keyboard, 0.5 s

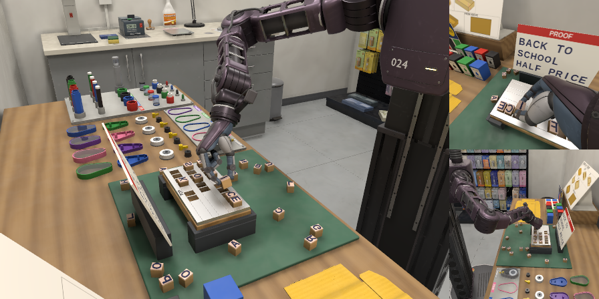R 0 380 609, 36 83 -43, -89 16 -43, 7, tips 12 27 104, 13 54 105, 6 38 52, -8 35 47, -18 35 43. Base. Camera 491, 0 46 89, 100 0 0

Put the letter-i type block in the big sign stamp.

> d3 f15 s1 x7
